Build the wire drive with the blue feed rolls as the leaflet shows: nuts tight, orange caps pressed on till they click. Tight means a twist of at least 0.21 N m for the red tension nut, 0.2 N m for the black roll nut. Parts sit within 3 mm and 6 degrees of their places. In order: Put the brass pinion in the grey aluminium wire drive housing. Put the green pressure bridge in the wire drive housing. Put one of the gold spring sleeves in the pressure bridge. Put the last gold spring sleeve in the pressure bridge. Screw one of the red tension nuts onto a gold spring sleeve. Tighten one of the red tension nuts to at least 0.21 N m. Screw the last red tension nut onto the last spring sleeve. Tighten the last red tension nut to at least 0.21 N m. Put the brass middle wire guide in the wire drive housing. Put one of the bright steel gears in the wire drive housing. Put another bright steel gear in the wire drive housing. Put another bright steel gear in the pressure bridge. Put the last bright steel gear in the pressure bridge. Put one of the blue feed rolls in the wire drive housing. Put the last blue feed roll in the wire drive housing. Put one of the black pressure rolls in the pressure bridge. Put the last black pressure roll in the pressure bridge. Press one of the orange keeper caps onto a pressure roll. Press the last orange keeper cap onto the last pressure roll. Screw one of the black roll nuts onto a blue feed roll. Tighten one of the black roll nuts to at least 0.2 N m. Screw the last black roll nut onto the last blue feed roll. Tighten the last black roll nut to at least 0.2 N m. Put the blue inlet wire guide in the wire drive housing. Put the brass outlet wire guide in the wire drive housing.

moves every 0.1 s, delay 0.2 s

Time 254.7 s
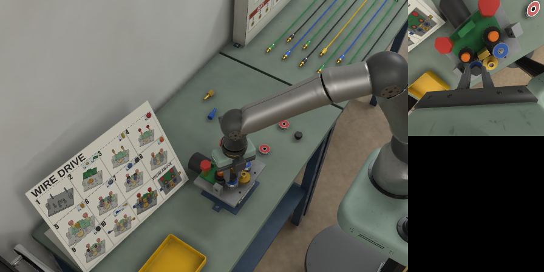C551 R516778433500600500595500530024e595675431

R500503500500550500500e500504484
R500502500500549500500
R500502500500533500500
R500502500500514500500
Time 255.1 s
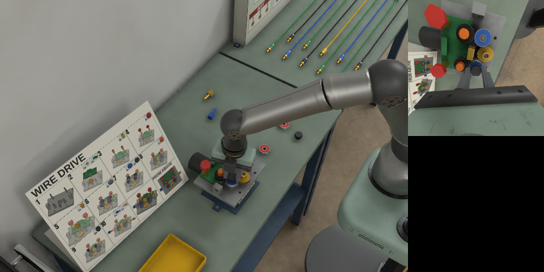C551 R516778433500600500592500460025e595676426

hold
hold
R500501500500502500510
R500500500500502500505
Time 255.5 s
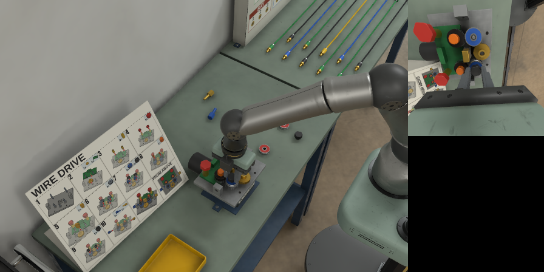C551 R516778433500600500582500443024e595677423

hold
hold
hold
R500500500500500500500
hold
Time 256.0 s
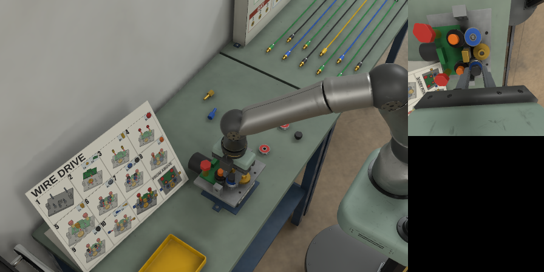C551 R516778433500600500582500442029e595677423

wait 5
R500490500
R501481502500498500512
R507481507500490500500
R513487514500481500500
R521495522500471500500
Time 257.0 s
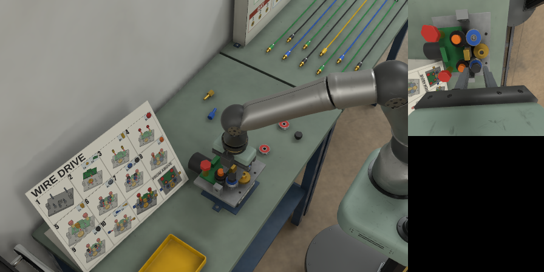C551 R517773434500600500583500445041e597676424

R526501528500463500500
R528505530500460500500
R528507530500459500500
R528509529500459499500
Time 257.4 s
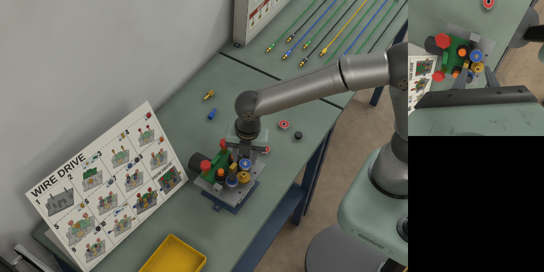C551 R527771444500600500599500490041e605670432

R528510529500459499500
R527511529500459500500
R527511530501459500500
R528512530501460500500
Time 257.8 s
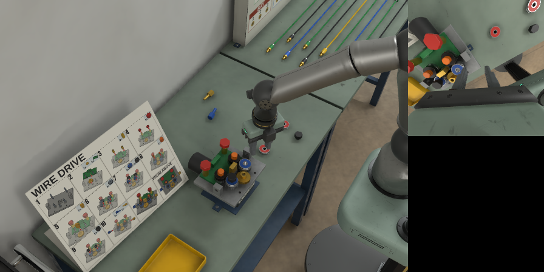C551 R539775457500600499586500550041e612666441

R528513529500460499500
R528513529500460499500
R527514529500460500500
R527515529500460500500
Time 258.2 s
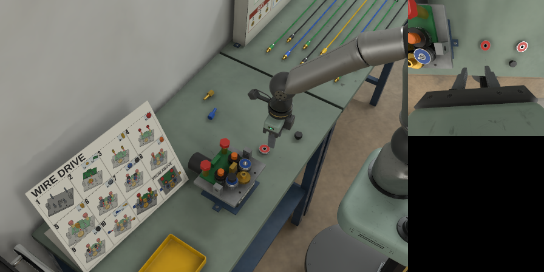C551 R552781470500600500541500591041e617665447

R527516529500460500500
R527518528501460500500
R527519528501461500500
R525520526500464500500e490503510
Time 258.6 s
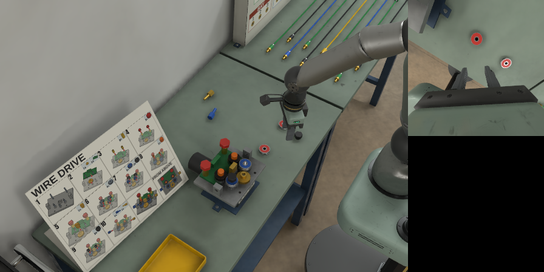C551 R564788483500600499481501598041e619664451

R522522524500468500500e487505512
R514521516501477500500
R508518509501488499500
R503510503501495500500
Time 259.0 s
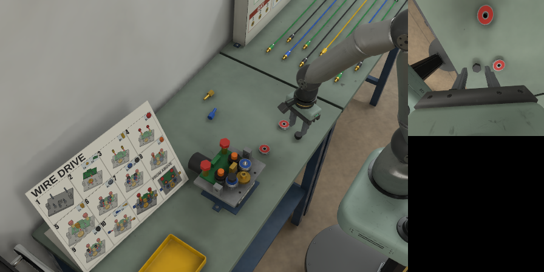C551 R574797494500600499435500576041e615666457

hold
R501499500500500500500
R500500500
R500501500
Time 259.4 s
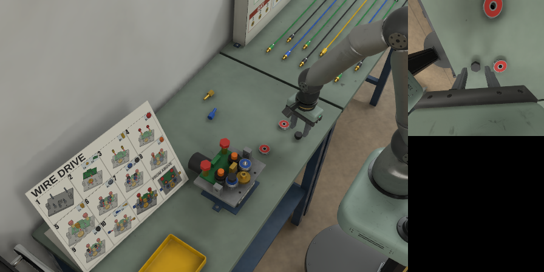C551 R576801495500600500430500571041e612667460

R500508500500499500500
R501514500
R501513500500499500500
R501509500
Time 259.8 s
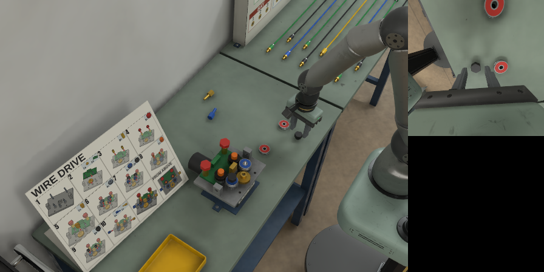C551 R576803495500600500429500570041e611668460

hold
hold
hold
R499500500500500500460
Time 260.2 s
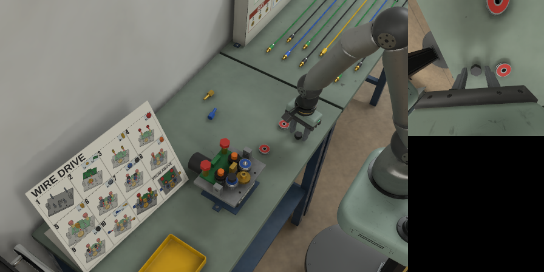C551 R576806495500600500429500570041e607669462

hold
hold
hold
hold
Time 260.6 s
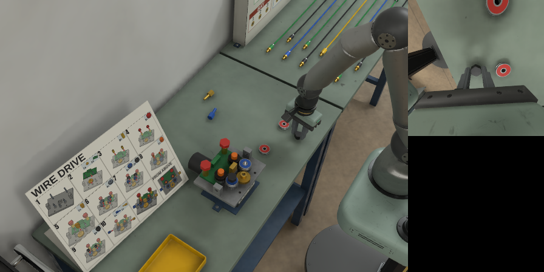C551 R576806495500600500429500570025e607669462

hold
R500490499500499500500
R498479497500496500500
R490472489500486500500
R481470482500475500500
R476472477500469500500
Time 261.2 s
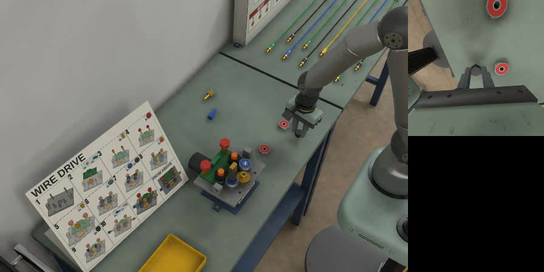C551 R575802494500600500427500568025e611667460

R474475475500466499500
R472478474500464499500
R472480473499463500500
R472481472499463501500
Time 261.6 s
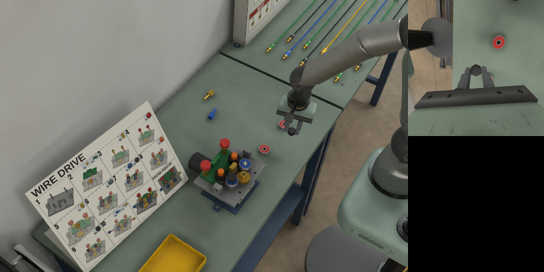C551 R566789485500600501404500529025e619665455

R472482473500463500500
R472483473500463500500
R472484472499463500500
R472485472499463500500
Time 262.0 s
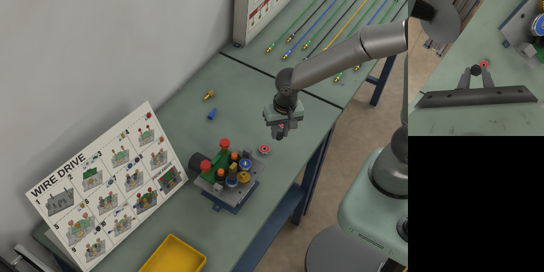C551 R553781473500600501404500473025e619664452

R472487473500462500500
R472488473500462501500
R472489472499462501500e484505495
R473494473500464500500
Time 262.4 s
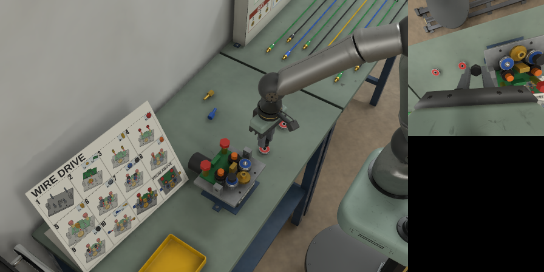C551 R540774461501600500435501424025e615665451

R476499477500468500500
R485506485500480500500
R493512493500491501500e489505507
R497509498
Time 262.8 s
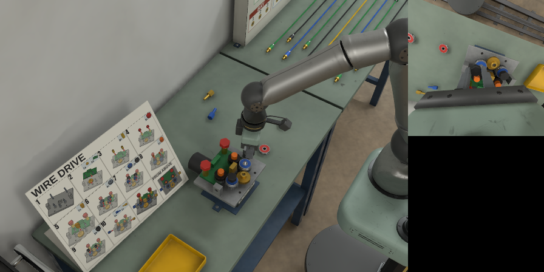C551 R529771450500600500484500401025e607668450

R499503501499500500500
hold
R500500500500500500500
hold
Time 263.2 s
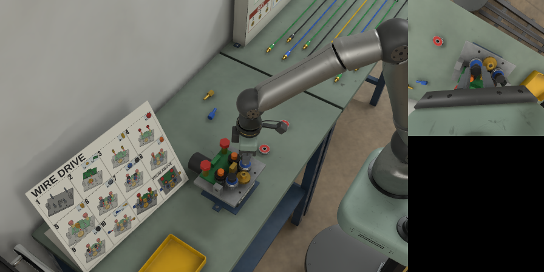C551 R527775448500600500492500400025e604669452

hold
R500501501
R500502501
R500503500
R500504500
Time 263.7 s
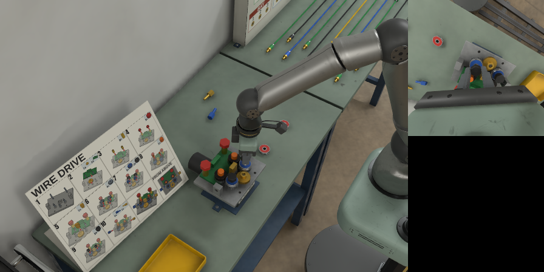C551 R527775448500600500492500400025e604669452

R500504500
R500504500
R500504500
hold
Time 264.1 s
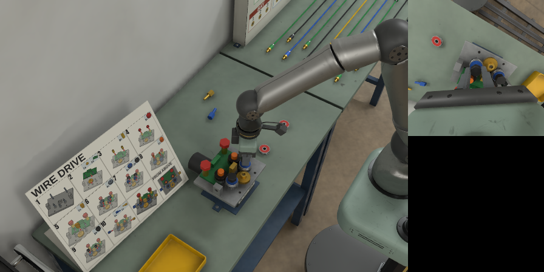C551 R527776448500600500492500400025e603670452

hold
R500502500500525500500
R500502500500550500500
R500502500500558500500
R500502500500559500500
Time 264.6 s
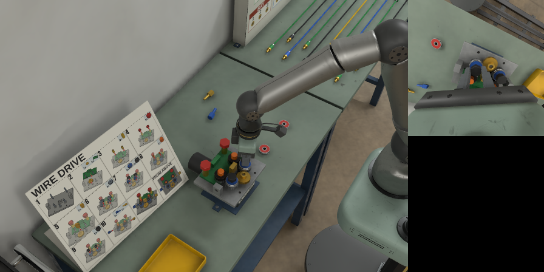C551 R527777448500600500477500403025e603670451

R500502500500559500500
R500502500500559500500
R500502500500559500500e498501488
R500502500500559500500
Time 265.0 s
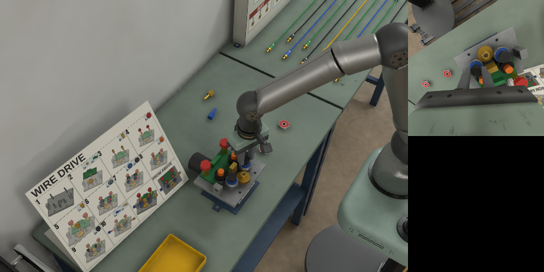C551 R527777448500600500410500456025e603670448

R500502500500559500500
R500502500500559500500
R500502500500559500500
R500502500500559500500
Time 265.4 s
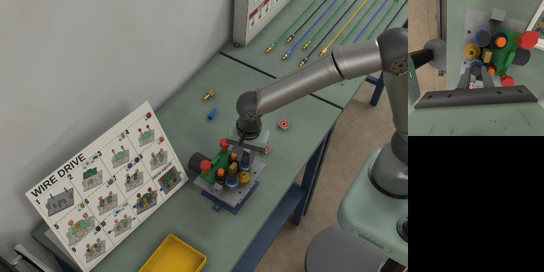C551 R527777448500600500410500543025e603670444

R500502500500559500500e499501488
R500502500500560500500
R500502500500560500500
R500502500500559500500
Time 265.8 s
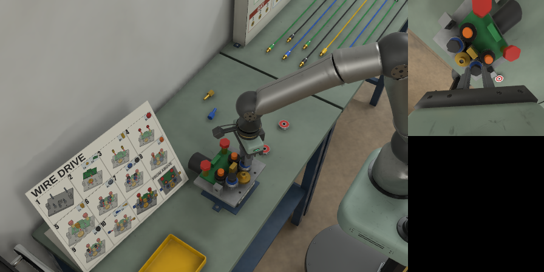C551 R527777448500600500477500597025e603670439

R500502500500559500500
R500502500500559500500e499503486
R500502500500559500500
R500502500500559500500
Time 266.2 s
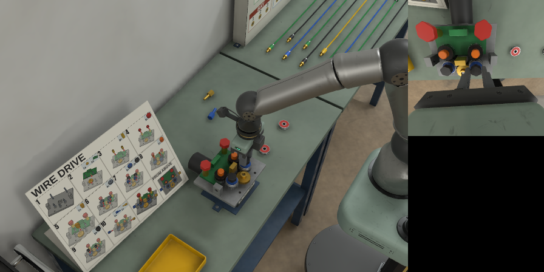C551 R527777448500600500562500578025e602671435

R500502500500560500500
R500502500500559500500
R500502500500559500500e497505481
R500502500500559500500
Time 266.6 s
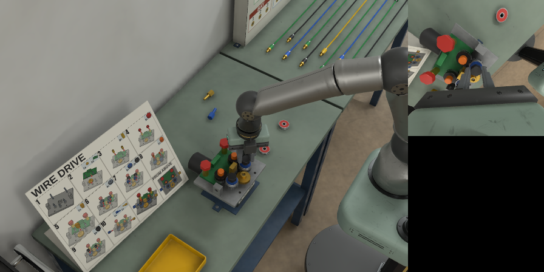C551 R527777448500600500599500512025e602672429

R500502500500559500500
R500502500500559500500
R500502500500560500500
R500502500500555500500
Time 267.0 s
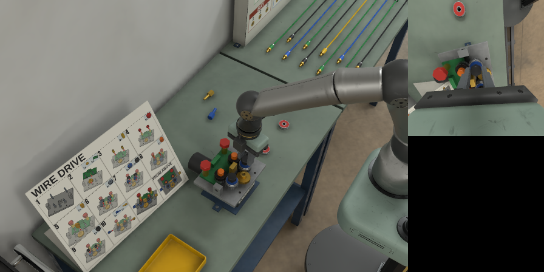C551 R527777448500600499563500422025e601674422

R500502500500534500500
R500502500500512500500
hold
hold
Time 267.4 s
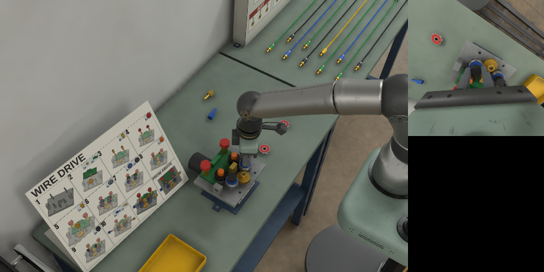C551 R527777448499600500495500400025e600677415

R500500500
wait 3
R500500500500500500510
R500500500500500500507
hold
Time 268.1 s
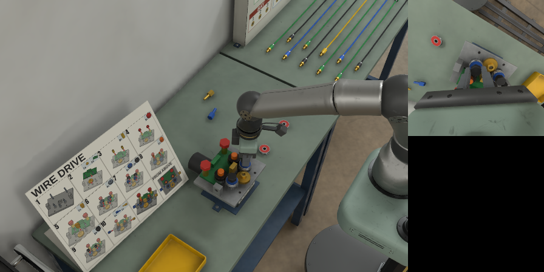C551 R527777448500600500493500400030e600677415

hold
R500500500500491500500
R500501500500468499500
R500502500500450499500
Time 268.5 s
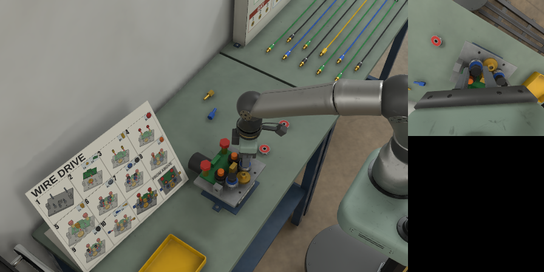C551 R527777448500600500495500400032e600677415

R499501500500443500500
R500500500500442501500
R500499500500442500500
R500499500500442500500
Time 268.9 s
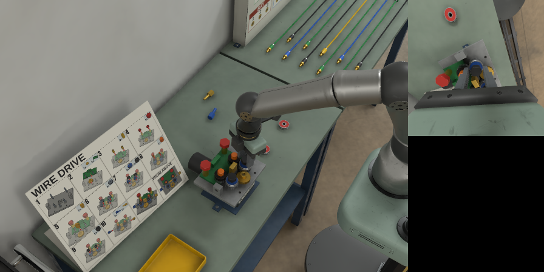C551 R527778448500600500565500424032e601674422

R500500500500442500500
R500500500500442500500e501497512
R500500500500441500500
R500500500500441500500
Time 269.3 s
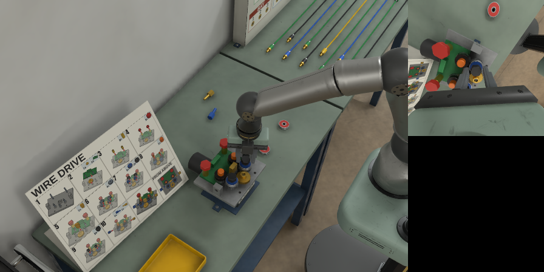C551 R527777448500600500600500503032e602672430

R500500499500442499500
R500500500500442499500
R500500500500442500500
R500500500500442500500e501499508
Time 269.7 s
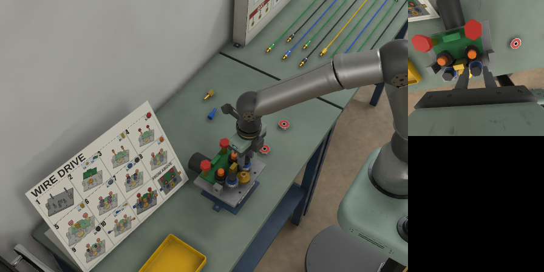C551 R527777448500600500560500580032e602671435

R500499500500442500500
R500499500500442500500
R500500501500442500500
R500500500500441500500
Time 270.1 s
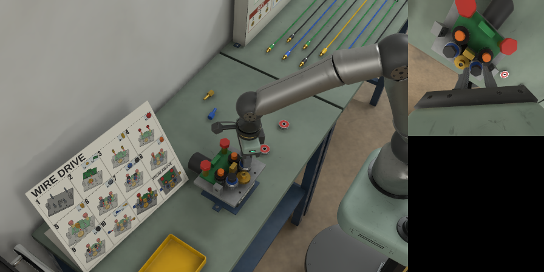C551 R526777448500600500475500597032e603670439

R500500500500441500500
R500500500500442500500
R500500500500442500500e500500505
R500500500500442500500
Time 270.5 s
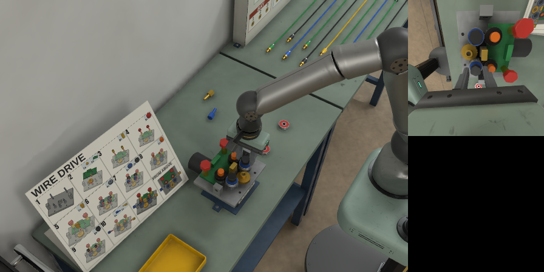C551 R527777448500600500409500540032e603670444

R500500499500442500500
R500500501500442500500
R500499500500442500500
R500499500500442500500
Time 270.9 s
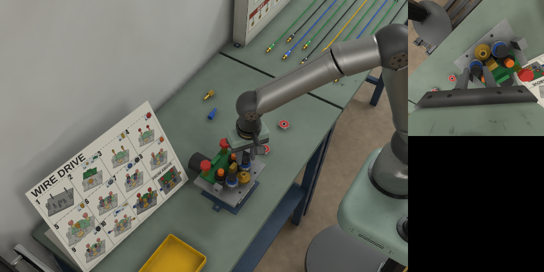C551 R526777448500600500411500454032e603670447

R500500500500441500500
R500500500500451500468
R500500500500474500500
hold
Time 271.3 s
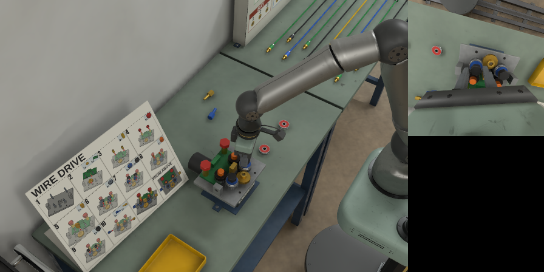C551 R527777448500600500479500402032e603670452

hold
R500500500500510500500
R500500500500533500500
R500500500500551500500e501499489
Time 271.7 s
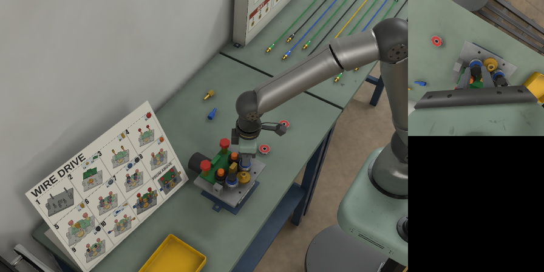C551 R527777448500600500491500400025e603670453

R500500500500557500500
R500500500500558500500
R500500500500559500500
R500500500500559500500
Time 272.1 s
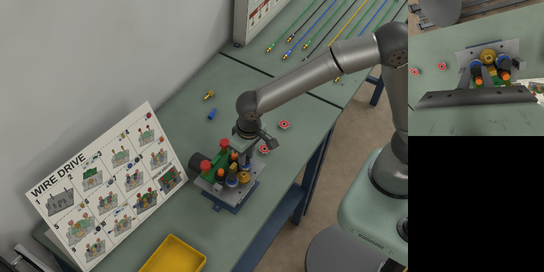C551 R527777448500600500433500426025e603670449

R500500500500558500500
R500500500500558500500
R500500500501559500500e500500488
R500500500501558500500
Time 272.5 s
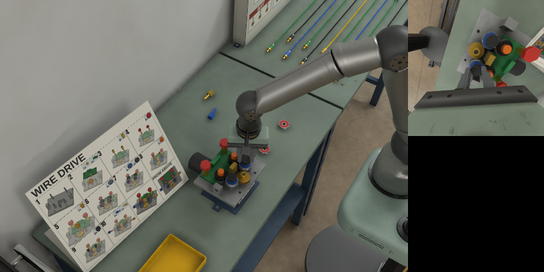C551 R527777448500600500402500518025e603670446

R500500500500558500500
R500500500500558501500
R500500500500558500500
R500500500500558500500
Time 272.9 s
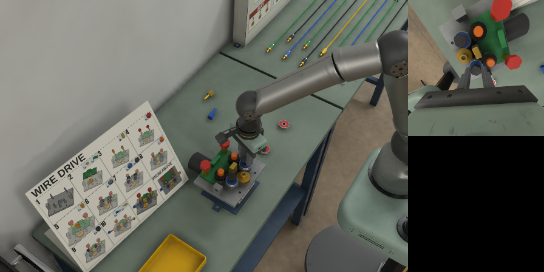C551 R527777448500600500453500588025e603670442

R500500500500559500500e499501487
R500500500500559500500
R500500500500558500500
R500500500500558500500
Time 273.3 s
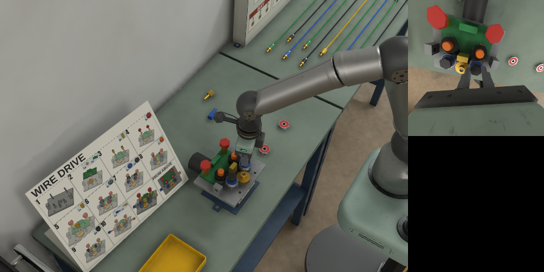C551 R527777448500600500540500592025e603670437

R500500500500558500500
R500500500500559500500
R500500500500558500500e499504484
R500500500500558500500
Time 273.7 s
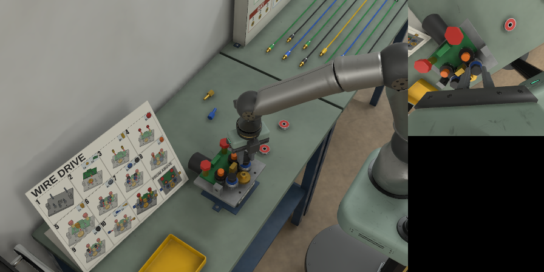C551 R527777448500600500596500526025e602671433

R500500500500559500500
R500500500500558500500
R500500500500558500500
R500500500500559500500
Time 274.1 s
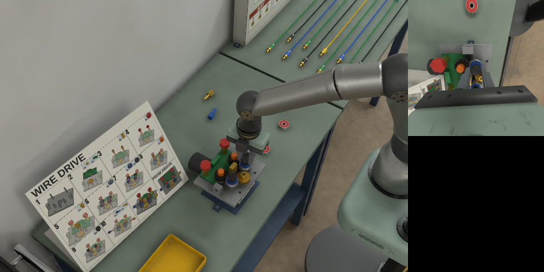C551 R527777448500600500581500441025e602673426

R500500500500558499500e496509477
R500500500500548499500
R500500500500526500500
hold
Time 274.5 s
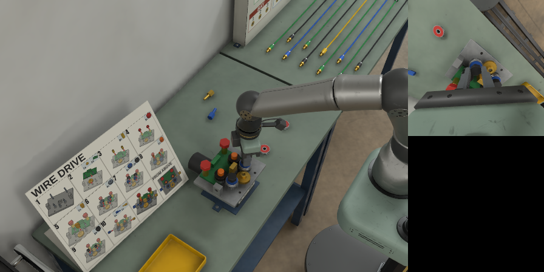C551 R527777448500600500506500400025e601676418

hold
R500500500500500500510
R500500500500500500507
R500500500500498500500
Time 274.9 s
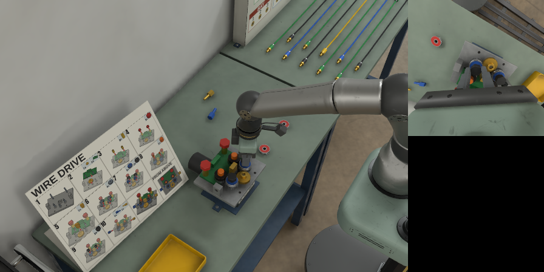C551 R527777448500600500492500400030e600677415

R500500500500479500500
R500500500500456500500
R500500501500445500500
R500499500500442500500
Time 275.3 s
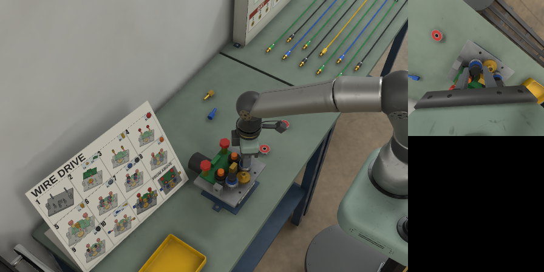C551 R527777448500600500515500401032e600676417

R500499500500441500500
R500500500500442500500
R500500500500442500500
R500500500500442500500e502497512
